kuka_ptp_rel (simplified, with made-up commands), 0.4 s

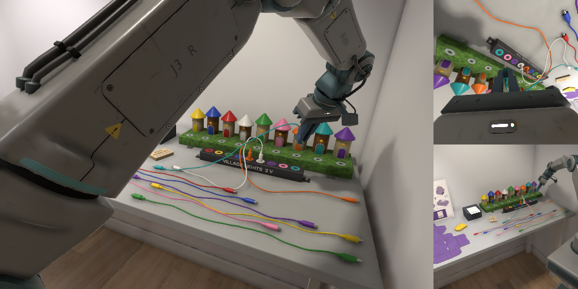R joints 36 44 4 71 26 57 -79, 664 -294 997, 38 24 -90, -54 84 0, 10. Torso joints 511. Base. Camera -2 -196 1228, 90 19 -38, 22 -98 3

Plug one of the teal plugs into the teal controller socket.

PTP_REL {A1 6.55, A2 4.81, A3 8.33, A4 6.09, A5 11.75, A6 -14.44, A7 -9.88}
GRIP(0.2)
